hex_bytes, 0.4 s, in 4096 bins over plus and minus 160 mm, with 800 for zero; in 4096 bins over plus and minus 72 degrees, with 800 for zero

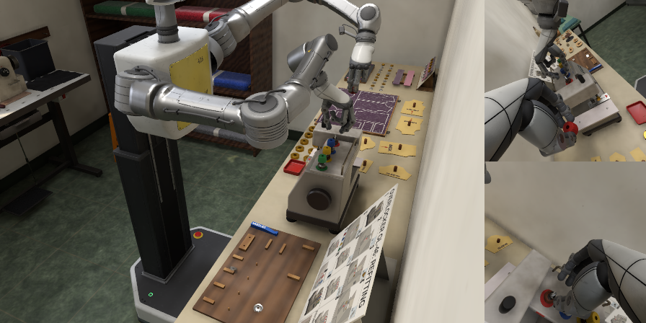R 263 605 1088, 0 100 0, 90 0 -43, 25, tips 15 30 135, 26 71 136, 7 71 135, -11 43 71. L 360 566 1290, 0 100 0, 32 0 95, 14, tips 16 -34 134, 26 -64 135, 7 -64 135, -11 -46 60. Base. Camera 894, -2 55 83, 100 4 0

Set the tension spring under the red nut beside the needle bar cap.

8027F69B4800800800C19800800800800800800800800800800800800800800800800800800FFF8007FD7F4800800800800800800800800800800800800
